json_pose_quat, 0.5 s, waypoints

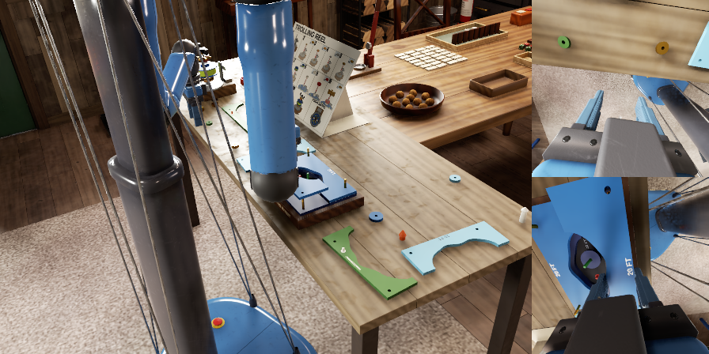R 235 -81 96, 0 0 -100, -94 35 0, 48. L 289 351 103, 0 0 -100, -42 -91 0, 59. Base. Camera -600 -900 830, 57 61 -54, 69 -72 -8
{"right": {"position": [0.235, -0.081, 0.096], "rotation": [0.000, 0.571, -0.821, 0.002], "gripper": 0.048}, "left": {"position": [0.289, 0.351, 0.103], "rotation": [0.001, 0.977, -0.214, 0.001], "gripper": 0.059}, "base": [0.000, 0.000, 0.000]}

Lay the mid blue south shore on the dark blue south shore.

{"right": {"position": [0.234, -0.080, 0.074], "gripper": 0.038}}
